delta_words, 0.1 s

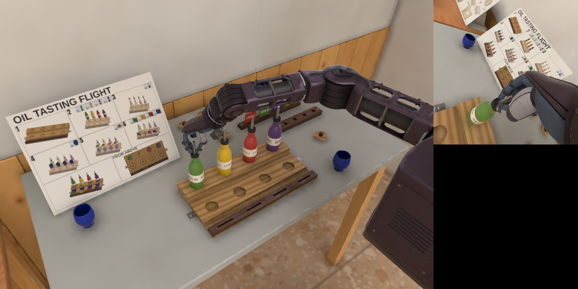R -60 590 648, -1 100 -1, -92 0 38, 7, tips 14 30 103, 19 50 105, 4 50 104, -8 34 50, -18 33 45. Base. Camera 766, 0 66 75, 100 0 0

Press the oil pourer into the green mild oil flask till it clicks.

R right 1 down 2 near 1 tipaway 0 close 7t501515494i499492497m501493497r500501499l500501498 B500500500
